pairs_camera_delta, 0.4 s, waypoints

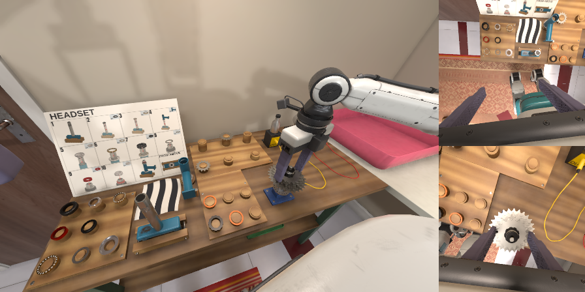R 217 80 460, 1 77 64, 89 -29 34, 77. L -244 36 97, 0 77 64, 89 -30 35, 128. Base. Camera 474, 0 -77 -64

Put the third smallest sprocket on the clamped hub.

R: position x=+0 y=+0 z=+0 grip=+12 | L: position x=+0 y=+0 z=+0 | base forward=+0 left=+0 turn_left=+0.0
